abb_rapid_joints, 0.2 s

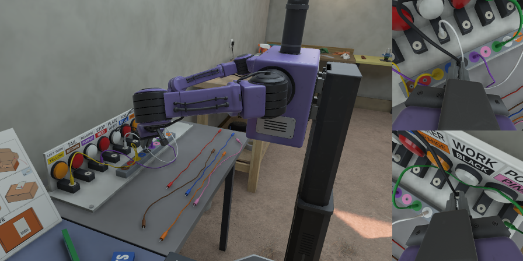R joints 76 46 84 78 -80 -46 4, 654 -212 84, 42 34 -84, 63 -77 0, 9. L joints 85 32 71 98 -110 -51 60, 563 36 83, 44 -31 -84, -58 -82 0, 8. Torso joints 803. Base. Camera -29 1000 634, 33 -86 -40, -93 -37 4
T_ROB_R: MoveAbsJ [76.2,46.2,84.1,78.2,-79.5,-46.3,3.6], vmax, fine, tool0;
T_ROB_R: g_MoveTo 9.4;
T_ROB_L: MoveAbsJ [84.7,32.0,70.6,97.7,-109.7,-50.6,60.4], vmax, fine, tool0;
T_ROB_L: g_MoveTo 8.1;
Set_torso [803.5];
Set_base [0.0,0.0,0.0];

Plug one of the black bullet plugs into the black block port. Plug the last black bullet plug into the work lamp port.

T_ROB_R: MoveAbsJ [76.1,46.1,84.0,78.2,-79.6,-46.3,3.6], vmax, fine, tool0;
T_ROB_R: g_MoveTo 0.4;
T_ROB_L: MoveAbsJ [84.2,29.6,70.5,96.7,-110.4,-51.3,62.6], vmax, fine, tool0;
T_ROB_L: g_MoveTo 0.1;
